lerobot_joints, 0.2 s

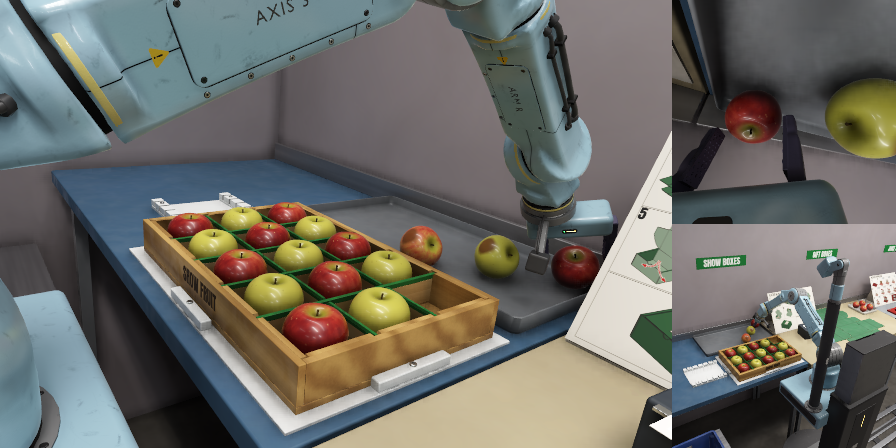R joints 9 59 15 74 -17 21 -39, 789 8 52, 51 11 -85, -57 79 -24, 72. Torso joints 486. Base. Camera 106 -357 299, 58 75 -30, 80 -59 8
{"j1.pos": 9.1, "j2.pos": 58.5, "j3.pos": 14.7, "j4.pos": 74.0, "j5.pos": -17.4, "j6.pos": 21.0, "j7.pos": -39.0, "grip.pos": 100, "t1.pos": 486.4, "forward.pos": 0.0, "left.pos": 0.0, "turn_left.pos": 0.0}

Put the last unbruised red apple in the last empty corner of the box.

{"j1.pos": 8.7, "j2.pos": 60.7, "j3.pos": 14.6, "j4.pos": 71.6, "j5.pos": -17.5, "j6.pos": 21.1, "j7.pos": -39.2, "grip.pos": 100, "t1.pos": 486.5, "forward.pos": 0.0, "left.pos": -0.1, "turn_left.pos": 0.0}
